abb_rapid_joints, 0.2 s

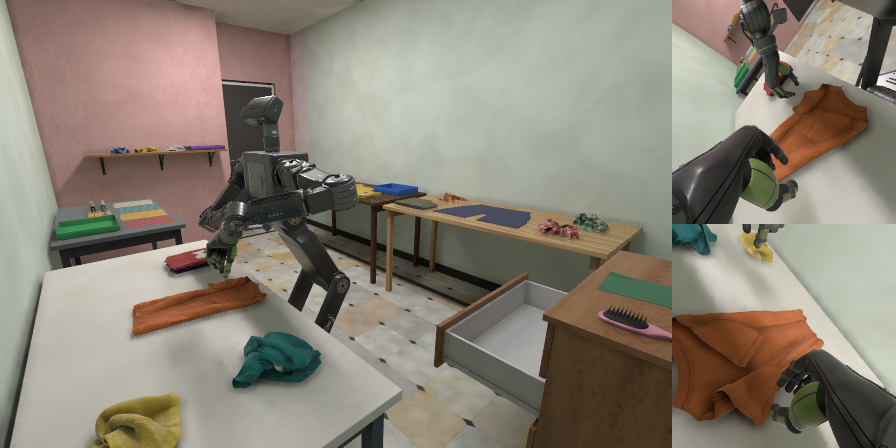R joints 35 21 -81 133 8 -100 64, 272 13 868, -5 -3 -100, 91 40 -6, 24, tips 15 27 125, 21 66 126, 4 66 125, -12 66 122, -28 68 109. L joints 71 86 -84 121 111 -51 -72, 353 278 955, 22 0 -98, 1 100 1, 13, tips 15 -27 124, 15 -67 125, 7 -43 74, -10 -40 66, -21 -39 59. Torso joints 463. Base. Camera 634 1254 1370, -57 -77 -27, -80 60 -2
T_ROB_R: MoveAbsJ [34.7,20.9,-81.1,133.0,8.1,-100.3,64.3], vmax, fine, tool0;
T_ROB_R: g_MoveTo 24.1;
T_ROB_R: Set_thumb [15.1,27.2,124.7];
T_ROB_R: Set_index [21.0,66.3,125.7];
T_ROB_R: Set_middle [3.5,66.4,125.2];
T_ROB_R: Set_ring [-12.5,66.4,121.6];
T_ROB_R: Set_little [-27.9,68.3,109.1];
T_ROB_L: MoveAbsJ [70.5,85.7,-84.2,121.2,111.1,-51.1,-71.8], vmax, fine, tool0;
T_ROB_L: g_MoveTo 13.5;
T_ROB_L: Set_thumb [14.8,-26.5,124.2];
T_ROB_L: Set_index [15.4,-66.7,125.4];
T_ROB_L: Set_middle [6.7,-43.3,73.7];
T_ROB_L: Set_ring [-9.7,-40.5,66.2];
T_ROB_L: Set_little [-21.5,-39.2,59.2];
Set_torso [463.1];
Set_base [0.0,0.0,0.0];

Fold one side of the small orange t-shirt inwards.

T_ROB_R: MoveAbsJ [33.6,21.1,-82.4,132.9,4.5,-101.8,68.2], vmax, fine, tool0;
T_ROB_R: g_MoveTo 24.3;
T_ROB_R: Set_thumb [14.9,26.8,124.3];
T_ROB_R: Set_middle [3.5,66.9,125.6];
T_ROB_R: Set_ring [-12.5,66.6,121.6];
T_ROB_R: Set_little [-28.0,68.8,109.1];
T_ROB_L: MoveAbsJ [70.5,85.6,-84.3,121.1,111.1,-51.0,-71.9], vmax, fine, tool0;
T_ROB_L: g_MoveTo 13.2;
T_ROB_L: Set_thumb [14.9,-26.4,124.2];
T_ROB_L: Set_index [15.3,-66.9,125.4];
T_ROB_L: Set_middle [6.6,-43.2,72.9];
T_ROB_L: Set_ring [-9.7,-40.6,65.8];
T_ROB_L: Set_little [-21.3,-39.2,59.2];
Set_base [0.0,-0.1,0.0];
